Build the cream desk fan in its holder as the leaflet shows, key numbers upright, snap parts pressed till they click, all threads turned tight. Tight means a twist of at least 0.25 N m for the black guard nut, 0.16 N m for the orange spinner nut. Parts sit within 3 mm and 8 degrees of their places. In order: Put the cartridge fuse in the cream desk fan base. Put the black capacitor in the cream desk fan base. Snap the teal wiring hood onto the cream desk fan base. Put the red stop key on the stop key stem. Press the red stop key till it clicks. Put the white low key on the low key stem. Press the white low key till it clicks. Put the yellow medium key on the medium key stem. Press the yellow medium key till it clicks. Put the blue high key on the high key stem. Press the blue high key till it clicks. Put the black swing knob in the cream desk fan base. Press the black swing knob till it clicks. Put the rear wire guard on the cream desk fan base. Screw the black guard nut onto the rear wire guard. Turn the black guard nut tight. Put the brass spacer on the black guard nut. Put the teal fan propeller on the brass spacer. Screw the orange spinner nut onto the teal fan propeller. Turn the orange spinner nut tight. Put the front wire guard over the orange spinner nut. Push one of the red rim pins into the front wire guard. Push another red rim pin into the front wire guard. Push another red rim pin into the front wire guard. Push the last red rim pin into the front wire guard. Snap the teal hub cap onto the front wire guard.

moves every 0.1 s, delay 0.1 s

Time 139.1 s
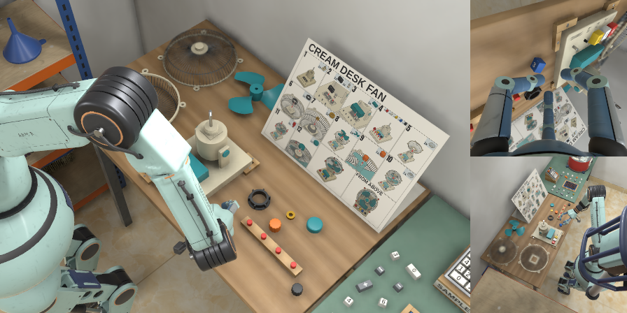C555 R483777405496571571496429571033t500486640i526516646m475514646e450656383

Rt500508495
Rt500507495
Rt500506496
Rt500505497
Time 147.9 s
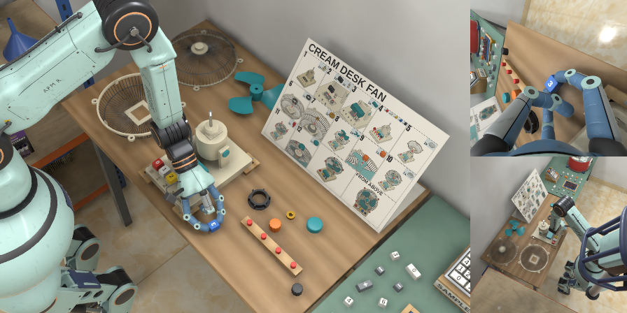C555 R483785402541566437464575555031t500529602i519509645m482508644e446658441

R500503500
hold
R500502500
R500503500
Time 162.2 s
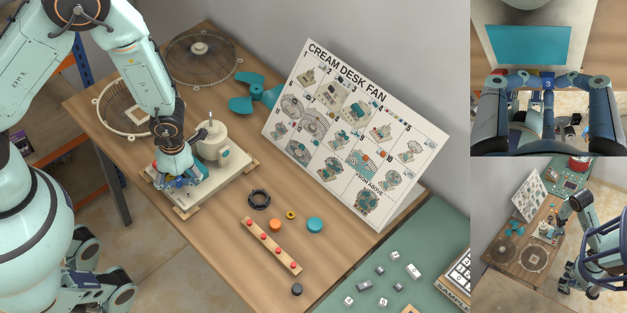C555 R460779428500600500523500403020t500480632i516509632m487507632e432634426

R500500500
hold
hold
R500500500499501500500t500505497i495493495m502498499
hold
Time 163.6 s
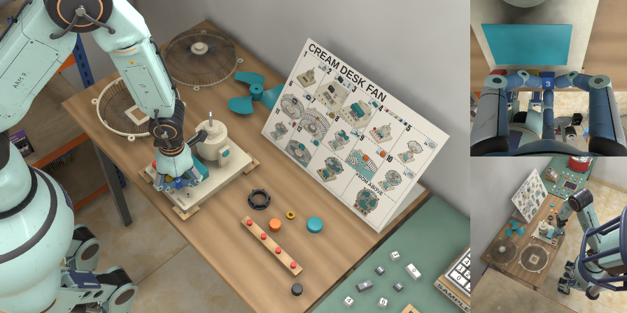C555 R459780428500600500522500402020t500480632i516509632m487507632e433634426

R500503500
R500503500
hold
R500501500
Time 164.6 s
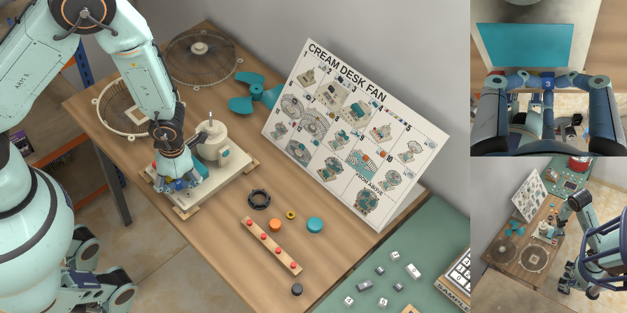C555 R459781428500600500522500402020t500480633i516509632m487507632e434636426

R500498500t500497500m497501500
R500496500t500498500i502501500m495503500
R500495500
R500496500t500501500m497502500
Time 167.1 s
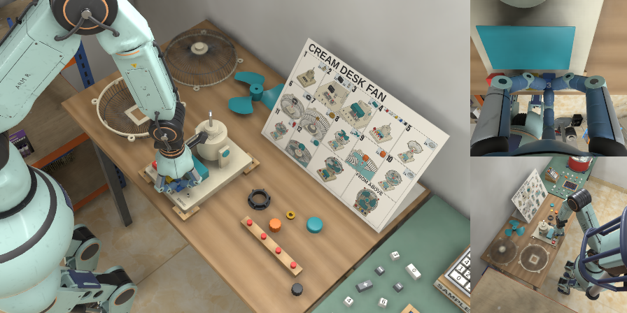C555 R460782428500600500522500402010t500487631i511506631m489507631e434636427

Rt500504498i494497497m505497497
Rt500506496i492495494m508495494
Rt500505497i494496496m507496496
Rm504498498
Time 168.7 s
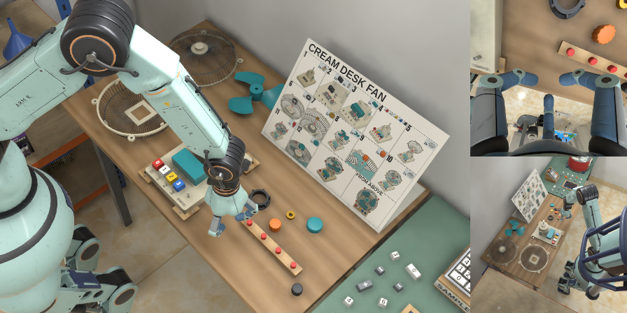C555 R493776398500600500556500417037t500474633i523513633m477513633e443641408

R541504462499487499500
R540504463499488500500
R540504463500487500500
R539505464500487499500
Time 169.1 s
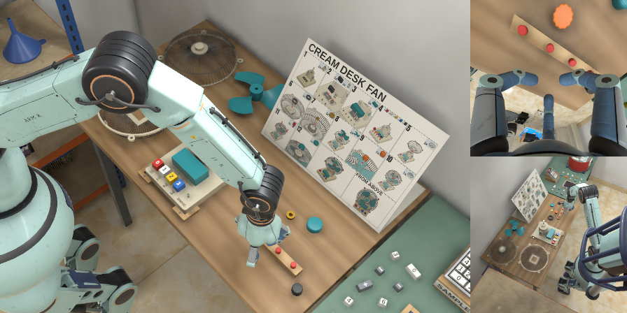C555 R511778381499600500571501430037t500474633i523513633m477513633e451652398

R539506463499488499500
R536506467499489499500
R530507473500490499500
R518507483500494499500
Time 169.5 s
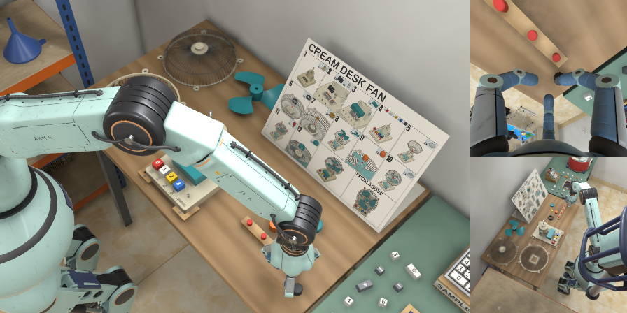C555 R527780366499600500583501444037t500474633i523513633m477513633e457668389

R509507492500497499500
R504504497499498499500
R502502499
hold
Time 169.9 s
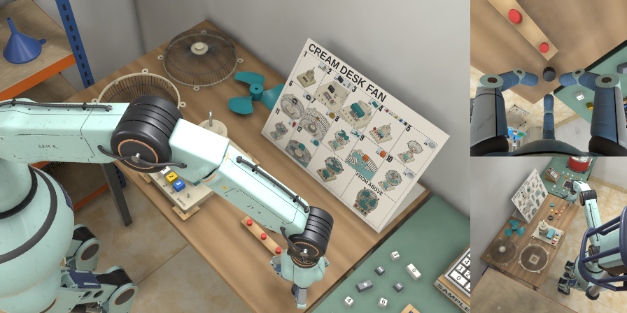C555 R531783363500600500586500448037t500474633i523513633m477513633e459676386

hold
hold
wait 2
R500505499
R500510499500501500500
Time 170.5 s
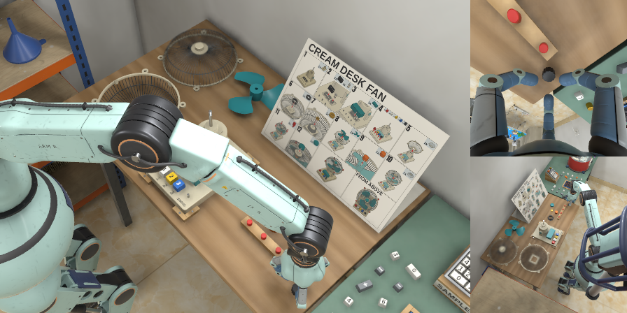C555 R531783363500600500586500448037t500474633i523513633m477513633e460676386

R500513500501502500500
R500513500
R500510500
R500506500
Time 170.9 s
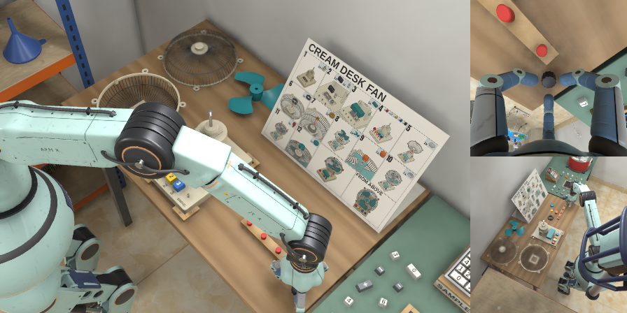C555 R531789362500600501585500447037t500474633i523513633m477513633e460679385

R500503500
hold
hold
R500500500
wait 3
Rt500506500i496498500m504497500
hold
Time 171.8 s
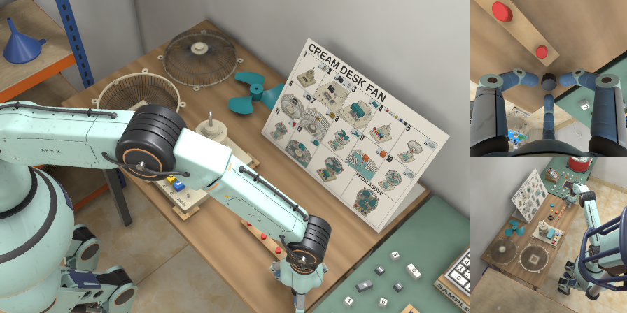C555 R531790362500600501585500447037t500474633i523513633m477513633e461681385

Rt500505500i496498500m504497500
Rt500503500i496497500m504498500
Rt500503500i496497500m504498500
Rt500503500i496497500m504498500
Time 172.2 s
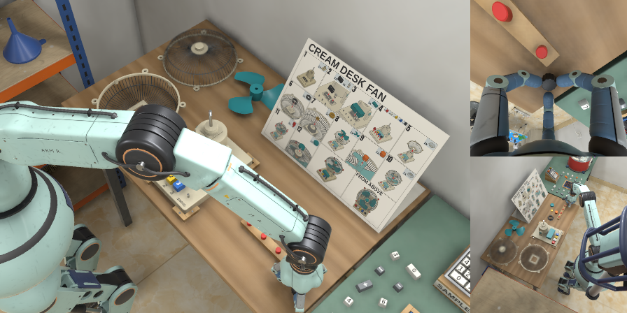C555 R531790362500600501585500447026t500480633i519511633m482510633e461681385

Rt500503500i495498500m504498500
Rt500500499i499500499m501499499
Rt500502498i496498497m504498497
Ri495497496m505498496
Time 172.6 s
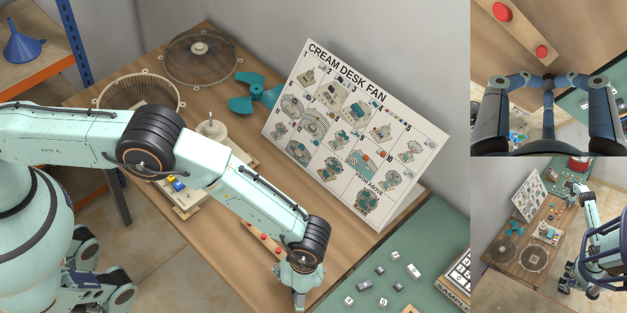C555 R531789362500600501585500447020t500482633i516509633m484509633e461681385

R499496501500499500500i496498497
R497486503500497500500t500503498i495497497m505498497
R490479510499491500500t500502498i496498498m504498498
R478480520499483500500
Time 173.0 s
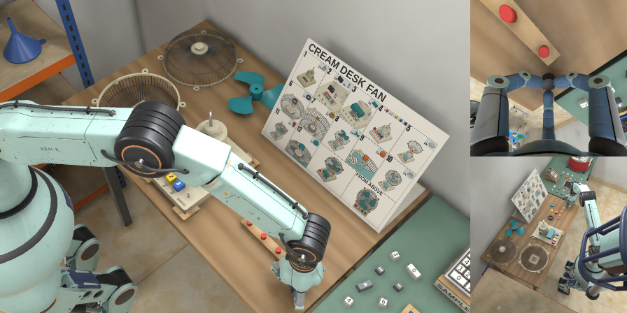C555 R530787363500600501586500449020t500482632i515509632m485508632e460678385

R468484529500478500500i496497498
R464488533500476501500t500503498i496497497m505498497
R462491534500475501500i495496497
R462493535500475501500t500504498
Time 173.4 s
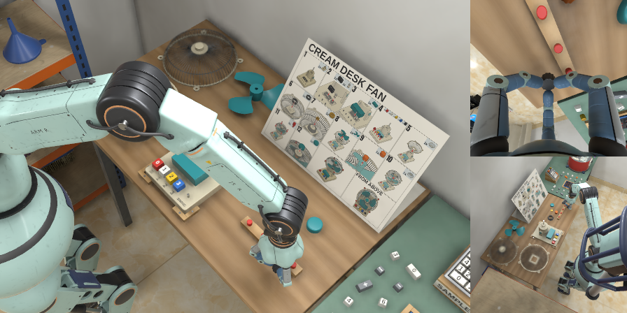C555 R518780374501600500597499476020t500482632i515509632m485508632e455660393

R462495535500475501500
R462496536500475501500
R462496535500476501500
R462495534500476501500
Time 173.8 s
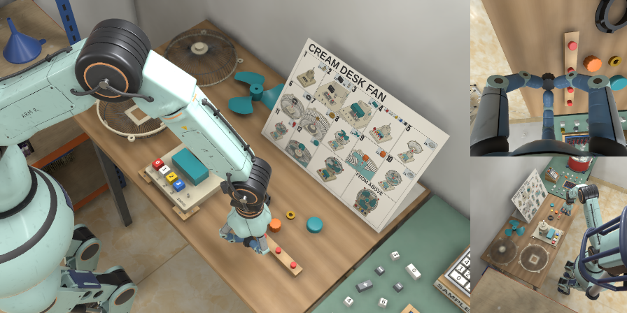C555 R501777389501600500599499514020t500482632i515509632m485508632e447647402

R462496534500475501500
R463496535500475500500
R463497535500475500500
R463498534500476501500
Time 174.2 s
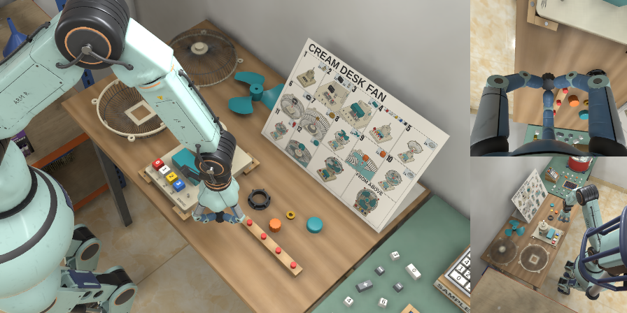C555 R485776404501600500586499550020t500482632i515509632m485508632e440638411

R464500533500477501500
R469502529500480501500
R477505521500485501500
R489507511500492500500i495495496m506497496
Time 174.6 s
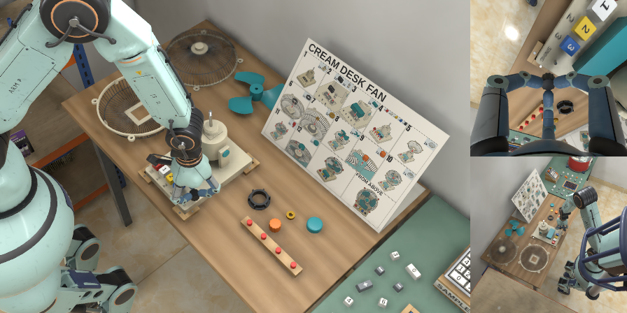C555 R469775418501600499564500577020t500482632i515509632m485508632e433633419

R496507503501497500500
R499505501
hold
hold
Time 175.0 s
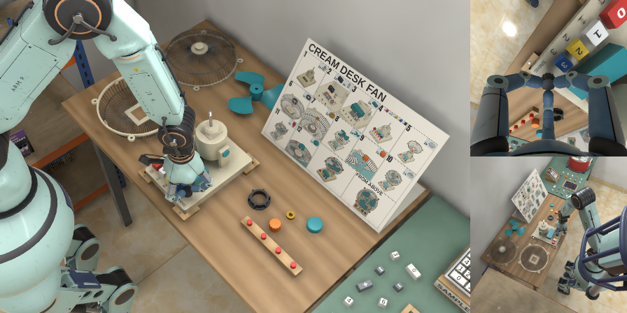C555 R466778421501600500558500581020t500482632i515508632m485508632e434634422

hold
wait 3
R500501500
R500502500500499500500
R501503500500498500500
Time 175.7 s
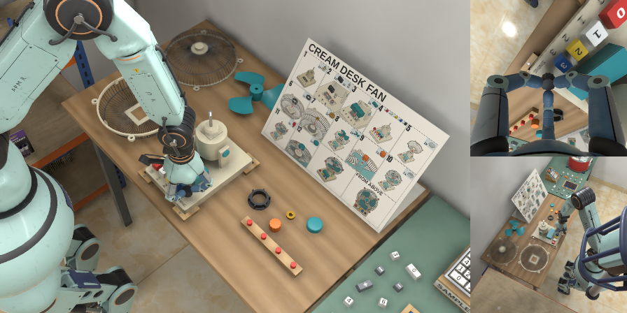C555 R466778421501600500558500581020t500482632i515508632m485508632e434634421

R501503500
R500503500500499500500
R500503500
R500504500
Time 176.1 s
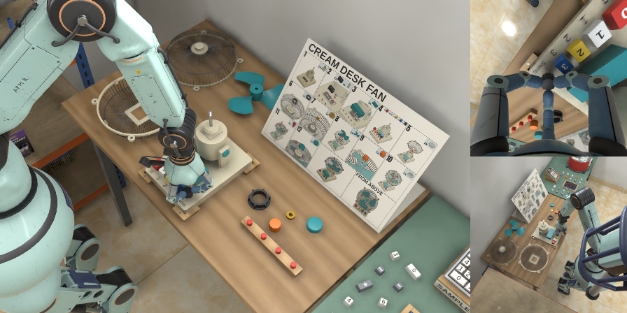C555 R466780421501600500557500582020t500482632i515508632m485508632e435635422

R500504500
R500503500i496494496m505497497
R500503500
hold
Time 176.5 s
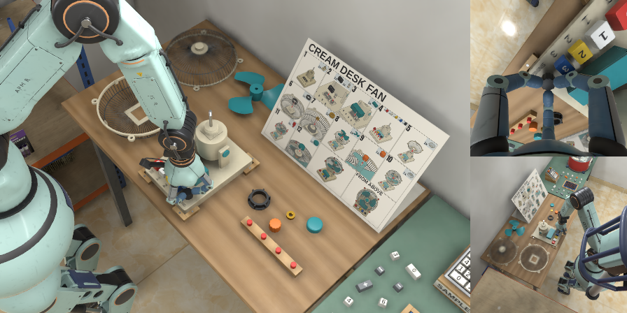C555 R466781421501600500556500583020t500481632i515508632m485508632e436637422

hold
hold
Rt500502499i497498498m503499499
R500499500t500501500i499500500m501500500
R500498500t500498500i502501500m498501500
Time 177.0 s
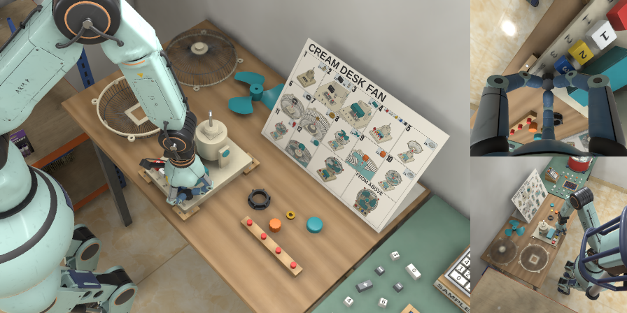C555 R466782421501600500556500583020t500481632i516507632m485508632e437637422

R500497500t500495500i504502500m496502500
R500496500i505503500m495503500
R500494500
Ri502502500m498502500
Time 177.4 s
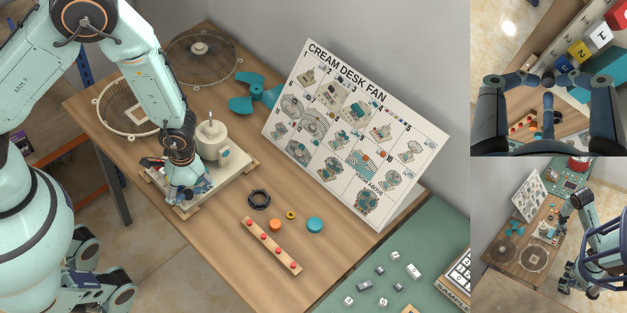C555 R466780421501600500556500583029t500477633i520510632m480510632e435635422

hold
R500500500i500501500
hold
Rt500506500i496498500m504498500
R500500499t500505500
R500501499t500505500i496498500m504498500
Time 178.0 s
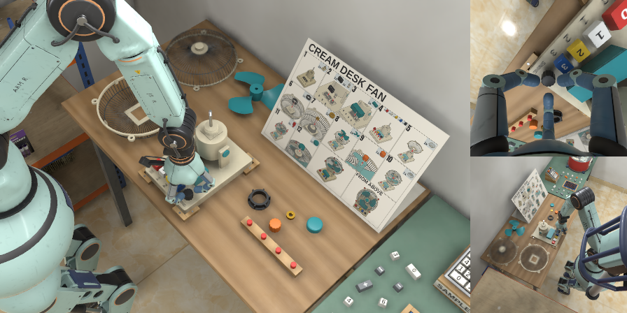C555 R466779421501600500556500583029t500478633i520511632m480511632e435635422

Rt500503500i496498500m504498500
R500501500t500503500i496498500m504498500
R500502500t500503500i496498500m504498500
R500503500t500504497i494497496m506497496
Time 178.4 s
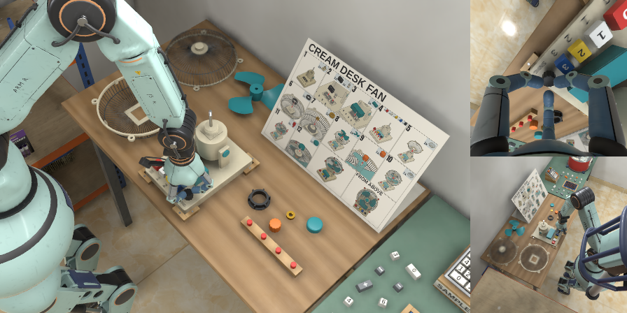C555 R466780421501600500556500583017t500484633i514508632m486508632e435636422

R500504500t500502500i498499500m501499500
R500504500t500505497i493496496m507496496
R500503500t500498502i501501502m498501502
R500503500t500499501m498501502
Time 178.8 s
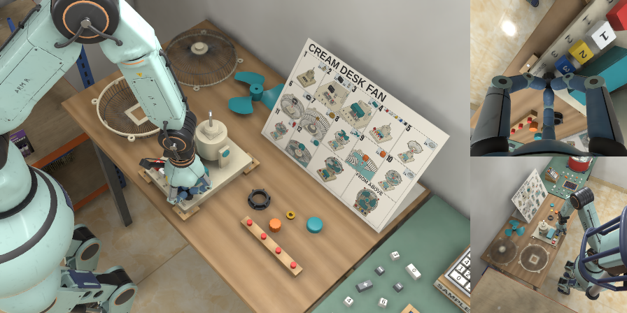C555 R466781421501600500556500583008t500487631i510506631m490506631e436637422

R500504500t500498502
R500504500
R500505500i503501502
R500507500m498501502
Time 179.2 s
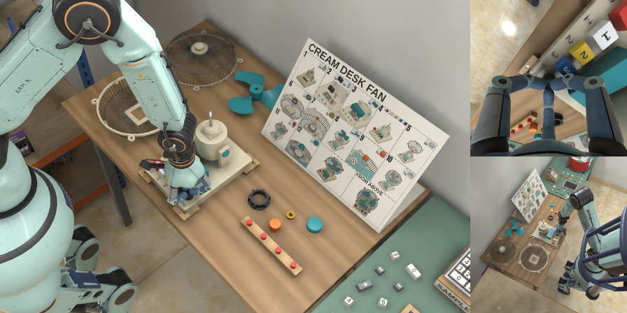C555 R466782421501600500556499583009t500487631i510506631m490506631e437637422

R500508500t500498502m497501502
R501500500t500498503i504501503m497501503
hold
Ri504502503
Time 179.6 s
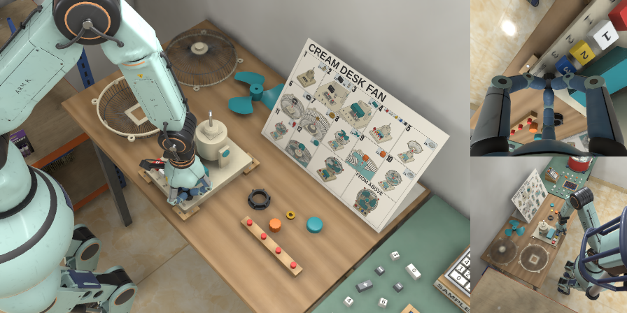C555 R466782421501600500556499583012t500486632i512507632m488507633e437637422

Rt500499502i502501502
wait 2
R500494500
R500486500i502501501m499500500
R500480500t500500499i500500499m500500499
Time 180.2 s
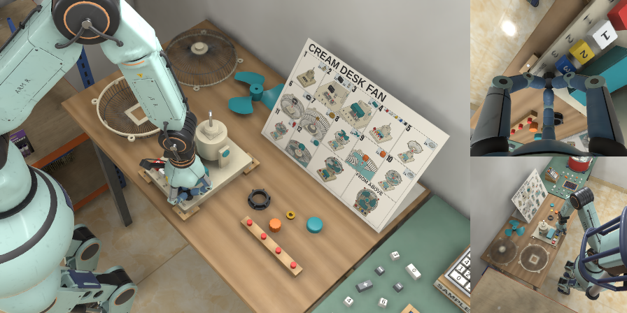C555 R466780421501600500556500583014t500485634i513507634m487507634e434635421

R499478500i499500499m501500499
R500482500
R500489500
hold
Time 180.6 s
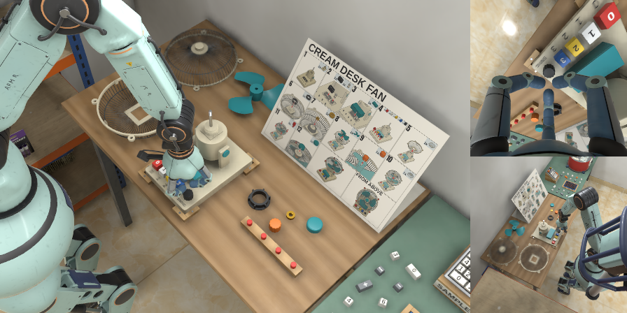C555 R466772421501600500556499583014t500486633i513508633m488507633e429630420

R500499500
hold
hold
Rt500496503i503501503m497502503
Rt500474511i522512512m478513512
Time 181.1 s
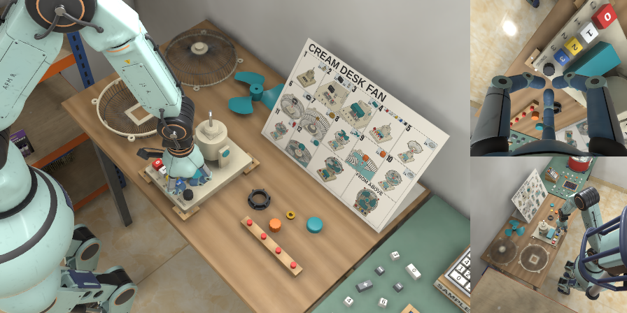C555 R466771421501600500556500583015t500485634i513508634m487508633e429629420

Rt500441511i553531512m446531512
Rt500427499i569540497m431540497
Rt500434482i559534483m441534483
Ri535520481m465520481
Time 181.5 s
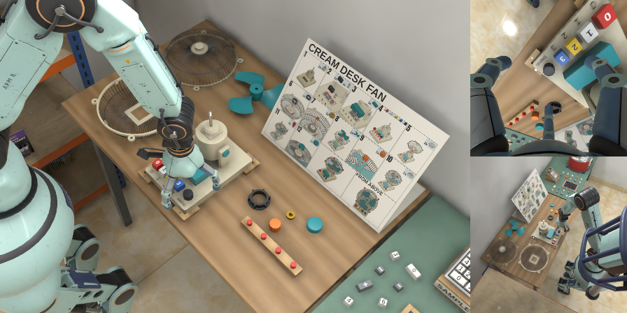C555 R466771421501600500556500583142t500407638i581547640m420547640e429629420

hold
Ri505503495
hold
R496498503500499500500t500505504i495497503m505497504
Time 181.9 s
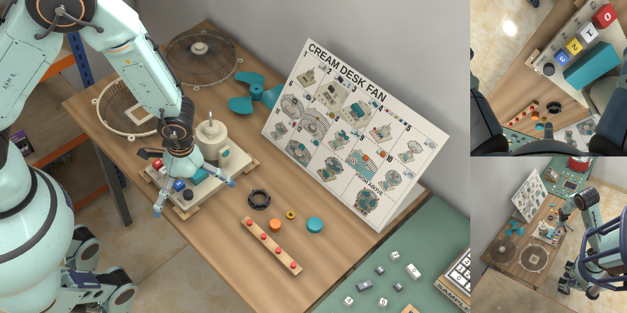C555 R466771421501600500556500583142t500391627i595555629m405555629e429629420

R489494507500497500500
R479492513500495500500t500504503i495497503m505497503
R468495519500494500500t500505504i496498502m504497502
R460498524500492501500t500504503i496498503m503498502
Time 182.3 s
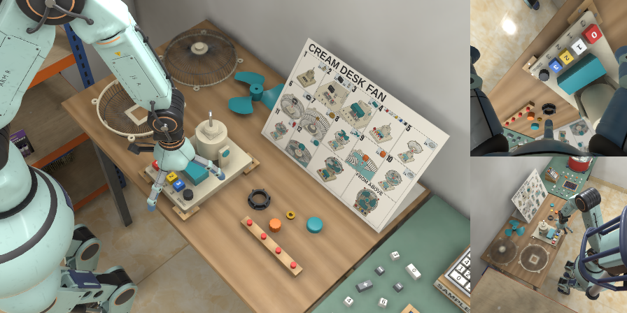C555 R459769425501600500552500586142t500396631i589551633m411552633e425627422

R458500526500492501500t500513508i485491509m514492509
R458501528500492500500t500501501i499500500m501500500
R459501531500491500500t500498499
R463501535500491501500
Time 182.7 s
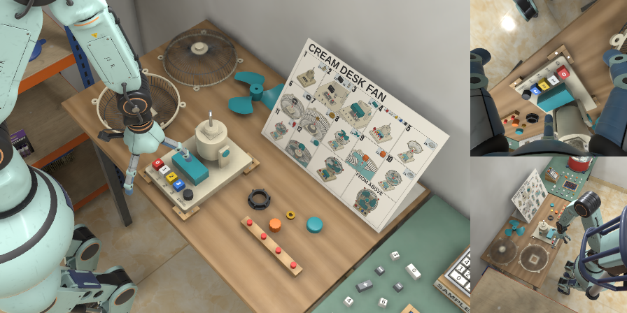C555 R441769437501600499541500591142t500403636i581547638m418548637e416623428

R468501540501491501500i504502498
R474501545501492501500m499500500
R481501548500492501500i501500500
R488502551500491501500m499500500
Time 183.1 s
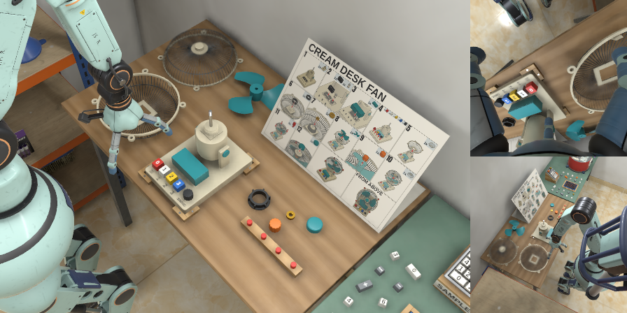C555 R428769454501600499528501596142t500400635i587550635m414550635e409623437

R494502553501491501500
R499502553501491501500
R502502552501492501500
R503503549501492501500
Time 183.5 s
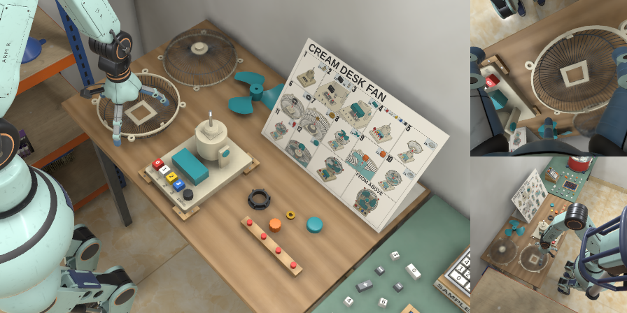C555 R425770477500600499515501599142t500400634i587550635m413550635e406627448

R503504545501492500500
R502505533501495500500
R501506517501497500500
R501506507501498500500
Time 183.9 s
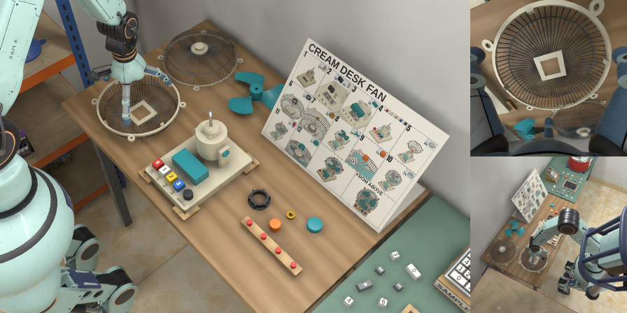C555 R426772494500600499506501600142t500400634i587550635m413550635e406632457

R500504503
R500502502
hold
hold
hold
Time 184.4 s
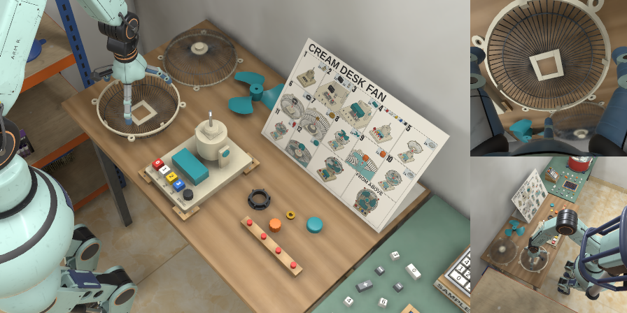C555 R426773495500600500505500600142t500400634i587550635m413550635e407634459

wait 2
R502504500
R503509499
R503514499500499500500
R502516500
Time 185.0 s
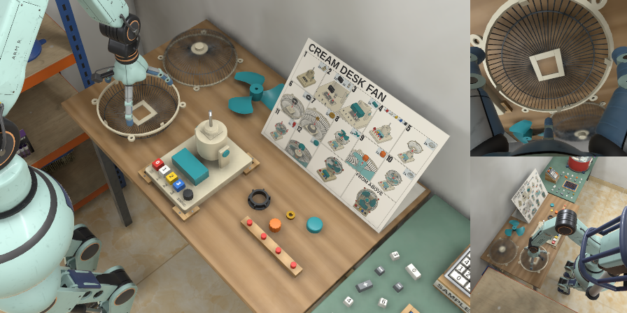C555 R427775495500600500505500600142t500400634i587550635m413550635e408635459

R501515500
R500513499
R500509500
R500506500
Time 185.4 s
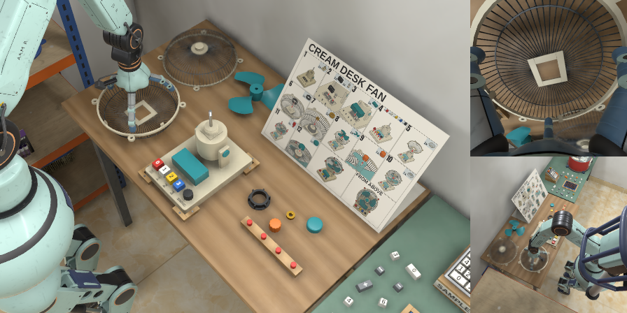C555 R428782495500600500504500600142t500400634i587550635m413550635e410640463

R500503500
hold
R500501500
hold
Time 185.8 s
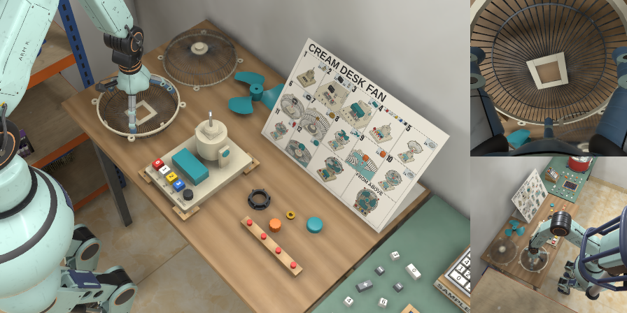C555 R428784495500600500504500600142t500400634i587550635m413550635e411641464

R500500500
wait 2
Rt500494495i506504496m494504496
Rt500493494m493504495
hold
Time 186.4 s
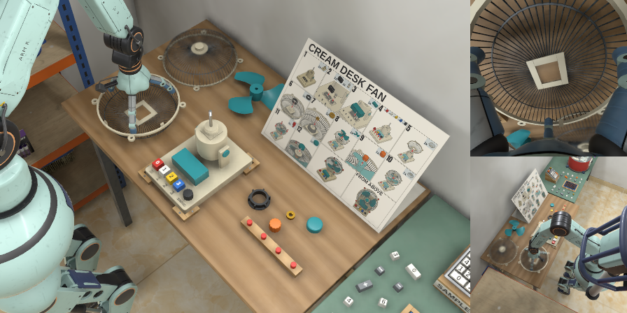C555 R428784495500600500504500600142t500398633i589551634m412551634e411641464

Ri503502497m496502497
Rt500496497i504502497
Rt500496496i505502496m495503496
R500498500t500495496i505503495m494503495
R500489500i506503494m494504494
R500477500t500494496m493504494
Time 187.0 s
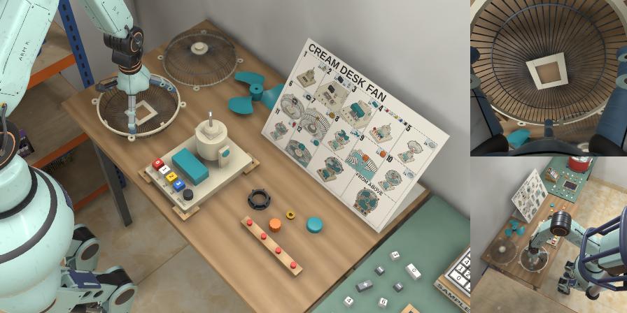C555 R428783495500600500504500600142t500396630i590552633m410552633e411641464

R500464499t500494495i507504493m493505492
R502455498t500493495i508504493m492506492
R506452495i508505493m491506491
R511451492t500493494i509505492m491506490
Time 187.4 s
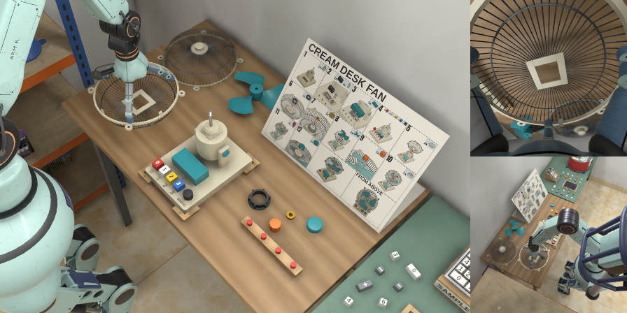C555 R428769495500600500504500600142t500395630i591552633m410552633e406631455

R517453487t500492494i509506491m490507490
R522457483t500492493i510506490m489507489
R528463479t500491493i510506489m489507488
R532467476t500490492i511506488m488507487
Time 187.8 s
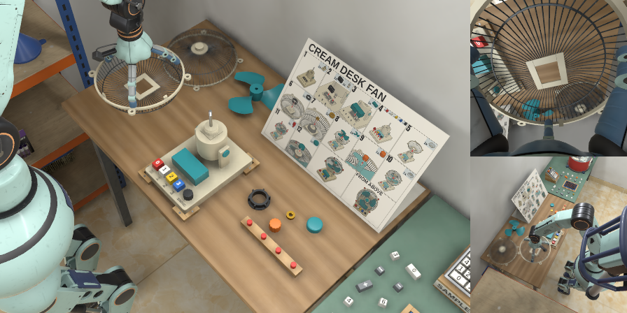C555 R435748489500600500504500600142t500396631i590552633m410552634e401621441

R535470473t500490492i512507488m488508486
R537474472t500490491i512507487m487508485
R538478471t500489491i513507487
R538480471t500489490i513507485m486508484
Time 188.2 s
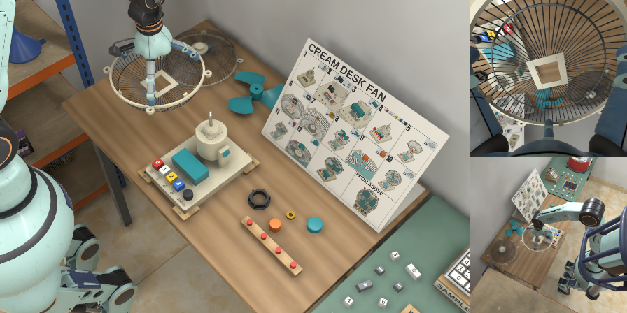C555 R450735478499600501504499600142t500396630i590553633m410552634e401617432

R538481471t500488490i514507484m486509482
R539482470499501499500i515508482m485509480
R540484469i516508481m485509480
R538490471i516508480m485508478
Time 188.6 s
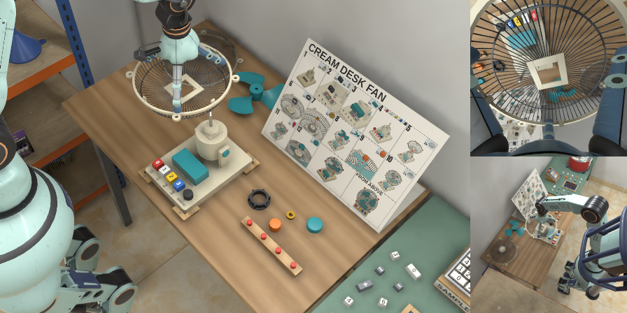C555 R467726465500600500504500600142t500396630i590553635m410553635e404617427

R529509478i516508479m484508477
R519528486i516508477m486507479
R508538494i515507477m487507479
R502538499i514506479m487506479
